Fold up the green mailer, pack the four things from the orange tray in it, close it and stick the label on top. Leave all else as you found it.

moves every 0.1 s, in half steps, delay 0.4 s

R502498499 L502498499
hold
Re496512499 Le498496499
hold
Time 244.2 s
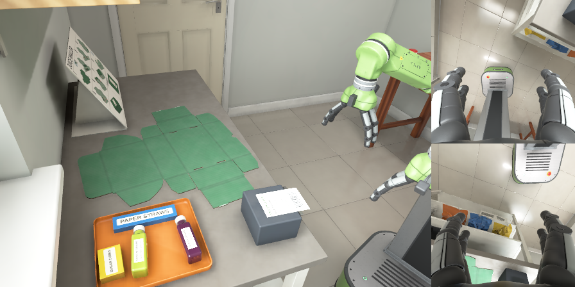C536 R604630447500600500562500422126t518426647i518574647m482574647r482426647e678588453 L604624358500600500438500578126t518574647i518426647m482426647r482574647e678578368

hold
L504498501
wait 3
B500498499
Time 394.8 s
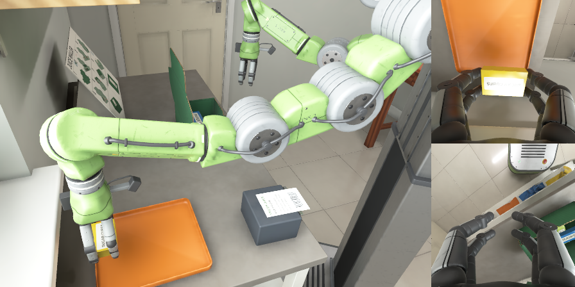C536 R531623521500600500475500403030t519477647i518523646m482523647r482477647e594584484 L440631347499600500534500406070t519545647i518459647m482457647r482543647e516576365

hold
L503496503
L505496506
hold
L504498501
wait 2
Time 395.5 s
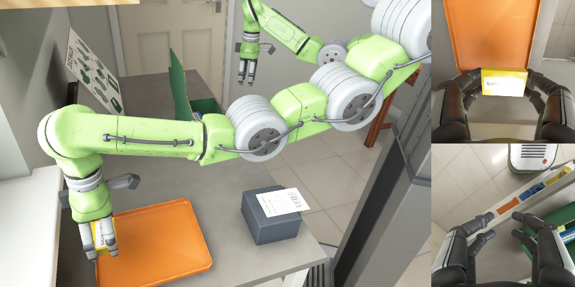C536 R531623521500600500475500403030t519477647i518523646m482523647r482477647e594584484 L440631348500600500534500406070t519545647i518459647m482457647r482543647e515576365

L520496518
L541496539
L565500565
L581498580501502498500
L592498591
L592498591501502498500
L590500591
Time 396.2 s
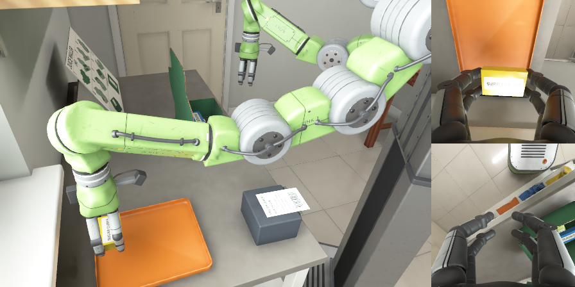C536 R530623521501600500475500403030t519477647i518523646m482523647r482477647e594584484 L444631351500600500534500406070t519544647i518459647m482457647r482543647e519580367

L590500591
L590500591
L591500589501502496500
L591500589
L590500593
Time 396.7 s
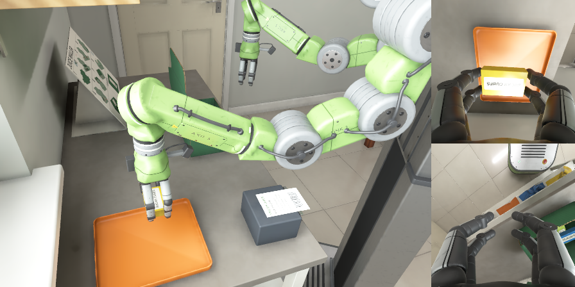C536 R531623521501600500475500403030t519477647i518523646m482523647r482477647e594584484 L466630374499600500533500406070t519544647i518459647m482457647r482543647e540591378

L582500597
L573500600501502498500
L563500606
L557500612
L550500616
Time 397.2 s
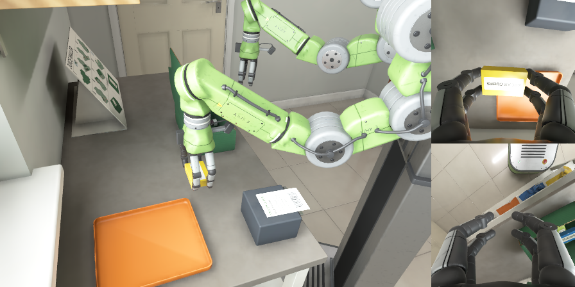C536 R531623521501600500475500403030t519477647i518523646m482523647r482477647e594584484 L489630398499600499532500405070t519544647i518459646m482457647r482543647e560595384

L539500616502502499500
L518500618
L498500622
L483498622
L477496622
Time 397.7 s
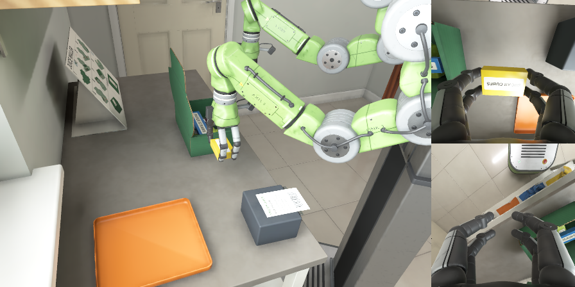C536 R531623521500600500475500403030t519477647i518523646m482523647r482477647e594584484 L505630426500600499531499405070t519544647i518459646m482457647r482543647e567596389

L477496622
L477498622
L480504613
L483514595
L491538560
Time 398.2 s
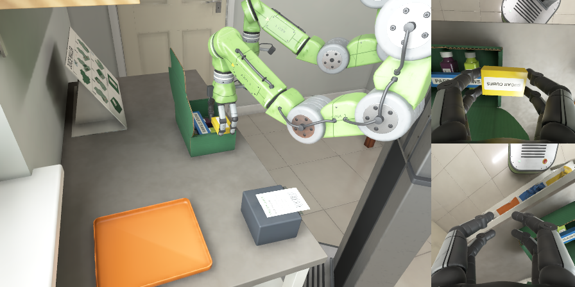C536 R531623521500600500475500403030t519477647i518523646m482523647r482477647e594584484 L504631457501600499530498405070t519544647i518459647m482457647r482543647e555595407

L496558528
L500560506
L501548498
L501532496
L501520496
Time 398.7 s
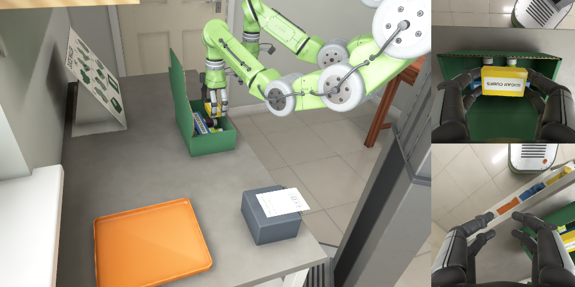C536 R531623521500600500475500403030t519477647i518523646m482523647r482477647e594584484 L499635484501600498530498405070t519544647i518459646m482457647r482543647e545590425

L502510499
hold
hold
hold
hold
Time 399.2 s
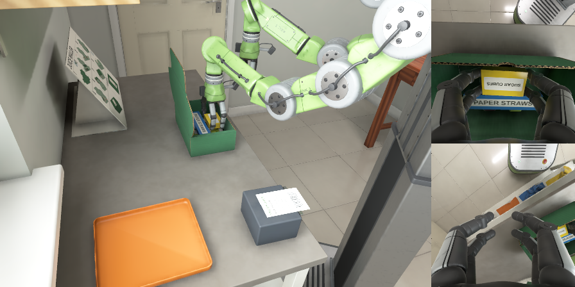C536 R531623521500600500475500403030t519477647i518523646m482523647r482477647e594584484 L499647485501600500530499405070t519544647i518459646m482457647r482543647e546592425

hold
L499498496
L500498494
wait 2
L501496498
hold
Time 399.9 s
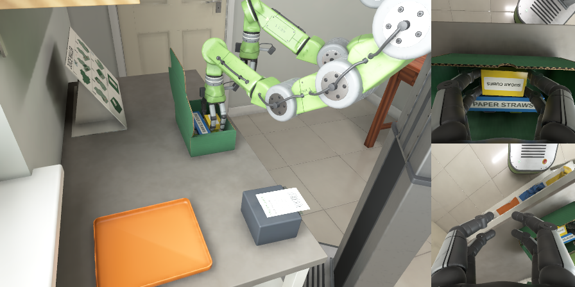C536 R531623521500600500475500403030t519477647i518523646m482523647r482477647e594584484 L498647485500600500530500405070t519544647i518459646m482457647r482543647e546593424

L501498498t500494499i500509499m500509499r500490499
Lt500501500i500501500m500500501r500500501
Li500499500m500499500r500501500
Lt500502500i500498500m500498500r500502500
Lt500502500i500498500m500498500r500502500
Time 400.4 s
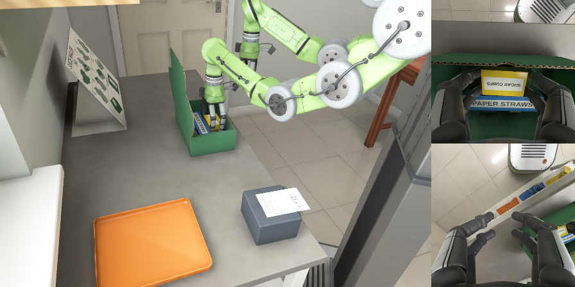C536 R531623521500600500475500403030t519477647i518523646m482523647r482477647e594584484 L498647484500600500530500405070t519545647i518459646m482457647r482543647e546593424

Lt500503500i500497500m500497500r500502500
Lt500506500i500492500m500493500r500506500
Lt500504500
hold
hold
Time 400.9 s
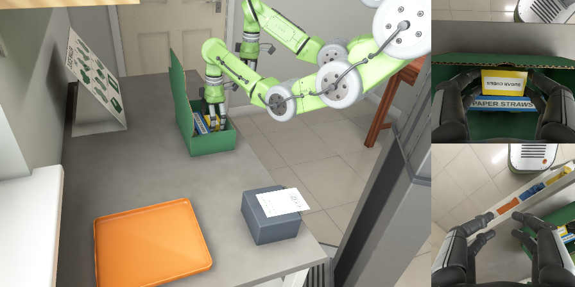C536 R531623521500600500475500403030t519477647i518523646m482523647r482477647e594584484 L498647484500600500530500405076t519547647i518456647m482455647r482546647e546593424

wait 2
L501494496
L501488496
L502470499
L501446498
L501434498
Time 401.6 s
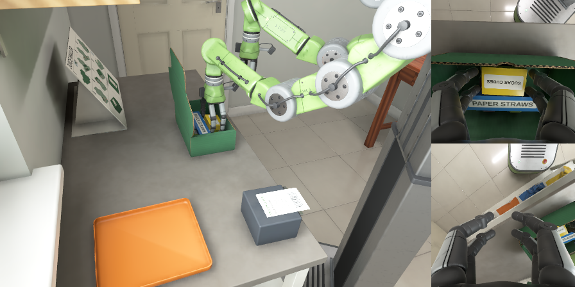C536 R531623521500600500475500403030t519477647i518523646m482523647r482477647e594584484 L498647484500600500530500405087t519552647i518449647m482448647r482551647e546593424

L503438497
L503454497
hold
L501494498
hold
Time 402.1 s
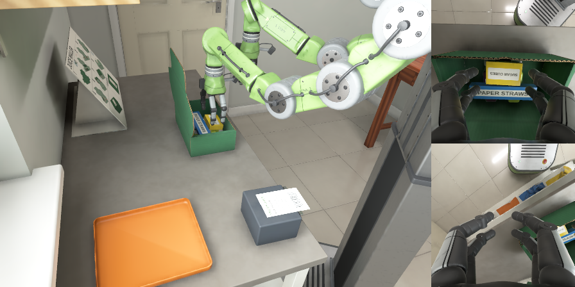C536 R531623521500600500475500403030t519477647i518523646m482523647r482477647e594584484 L498638484500600500530500405088t519552647i518449647m482448647r482551647e546591425

hold
B500498501
B500493506
B500486512
B499478519
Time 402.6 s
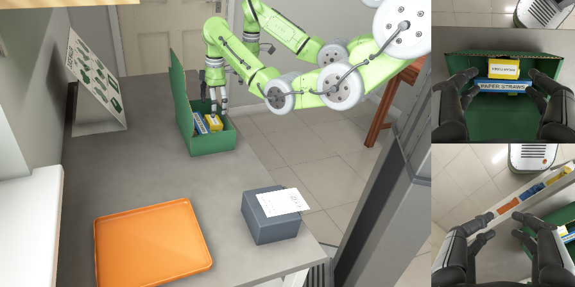C536 R531623521500600500475500403030t519477647i518523646m482523647r482477647e594584484 L498632484500600500530500405088t519552647i518449647m482448647r482551647e545589426

B499470525
B499463532
B500457537
B500452541
B500448545
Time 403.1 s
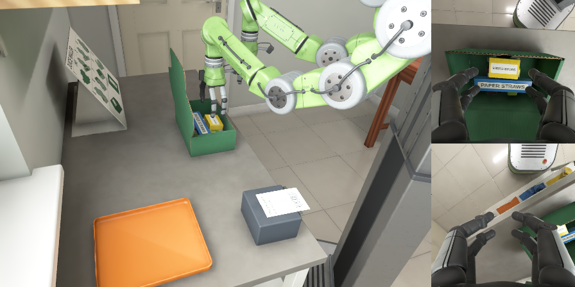C536 R529623522501600500478500402030t519477647i518523646m482523647r482477647e594584488 L498632485500600500533500406088t519552647i518449647m482448647r482551647e546589429

B500444548
B500441551
B500439552
B500438553
B500438552
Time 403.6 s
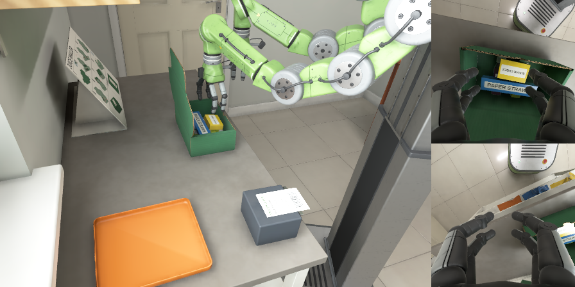C536 R522623533500600500492500400030t519477647i518523646m482523647r482477647e590584507 L496632491500600500546500411088t519552647i518449647m482448647r482551647e552589442

B501440552
B501443550
B500446547
B499450542
B500455538
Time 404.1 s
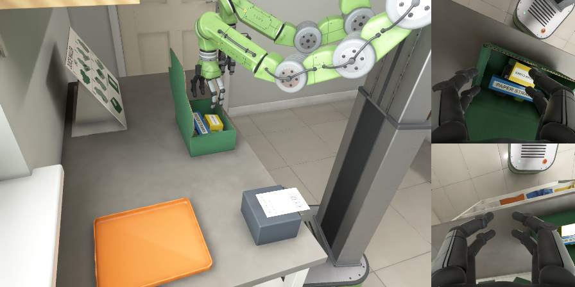C536 R510623545500600500511500401030t519477647i518523646m482523647r482477647e582584532 L493632499500600500562500422088t519552647i518449647m482448647r482551647e557589461

B500461533
B499468528
B499475522
B500482515
B500490508
